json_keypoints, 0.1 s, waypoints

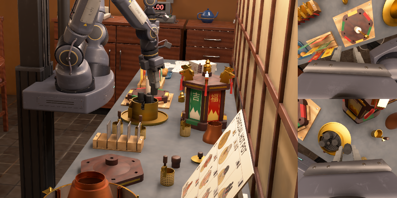R 376 -80 178, 15 15 -98, 70 -72 0, 28. L 292 344 260, 0 0 -100, -42 -91 0, 37. Base. Camera 579 -1893 651, -12 95 -28, 99 13 4
{"right": {"points": [357.5, -98.3, 294.9, 359.0, -63.1, 177.8, 392.3, -97.4, 177.7]}, "left": {"points": [291.9, 343.9, 380.0, 279.6, 318.2, 260.0, 303.7, 369.7, 259.9]}, "base": [0.0, 0.0, 0.000]}

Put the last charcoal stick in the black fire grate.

{"right": {"points": [302.4, -55.1, 295.2, 303.5, -21.6, 177.8, 335.4, -53.1, 177.6]}, "left": {"points": [291.5, 344.2, 379.8, 279.8, 318.5, 259.8, 304.1, 369.9, 259.8]}, "base": [0.1, 0.6, 0.000]}
